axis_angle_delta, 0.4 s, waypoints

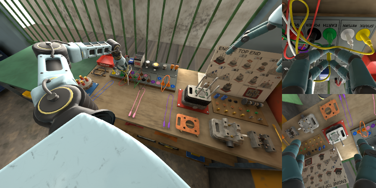R 548 -25 1226, 0 0 -100, 0 100 0, 112, tips 19 -66 131, 19 66 131, -19 66 131, -19 -66 131. L 470 586 888, 26 13 -96, -43 90 0, 0, tips 19 6 130, 19 -6 130, -19 -8 131, -19 9 131. Base. Head 43 54. Camera 108 53 1398, 43 40 -81, 68 -74 0

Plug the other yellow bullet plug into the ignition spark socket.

right position: -0.1 -0.1 0.0
left position: -0.2 0.1 -1.0; rotation: -0.43 0.90 0.00 8.4; thumb: 0.0 -0.4 -0.2; index: 0.0 0.6 -0.3; middle: 0.0 0.9 -0.4; ring: 0.0 -0.8 -0.3
base: 0.0 0.0 0.0
